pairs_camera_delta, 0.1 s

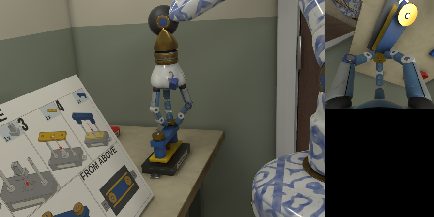R 21 29 986, 8 96 28, -93 -4 38, 23, tips 0 -20 145, 16 10 146, -17 10 146. Base. Camera 408, -7 -96 -29

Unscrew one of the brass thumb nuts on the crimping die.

position x=+1 y=-1 z=-1 rotation rx=-2.6 ry=-27.2 rz=-8.0 grip=-15 thumb thumb_x=+0 thumb_y=+15 thumb_z=-7 index index_x=-19 index_y=-12 index_z=-12 middle middle_x=+21 middle_y=-11 middle_z=-12 | base forward=+0 left=+0 turn_left=+0.0
